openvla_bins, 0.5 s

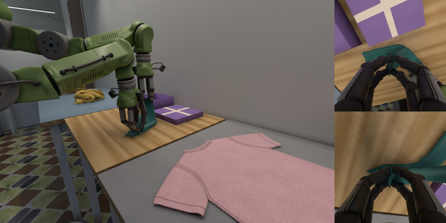R -115 55 597, 11 90 42, 43 -42 80, 0, tips 18 -4 147, 18 10 146, -18 6 148, -18 -9 147. L -90 -56 691, 4 96 29, 28 26 -92, 0, tips 19 15 145, 18 0 145, -18 -8 148, -18 7 148. Base. Camera 241, -4 -96 -28

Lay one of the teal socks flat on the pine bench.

131 126 134 130 128 127 73 128 87 144 128 172 151 128 177 153 128 81 153 126 138 158 127 110 122 0 128 128 128 128 128 128 128 128 128 128 128 128 128 128 128
